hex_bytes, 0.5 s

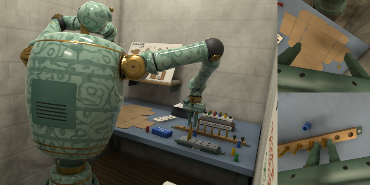R 310 357 1121, -1 100 0, -86 -1 52, 20. L -168 110 1223, 0 100 0, -97 0 23, 110. Base. Camera 1203, 1 18 98, 100 -7 0

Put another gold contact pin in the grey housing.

8007FC7D07F87EE801FFF800800800800800800000800800800
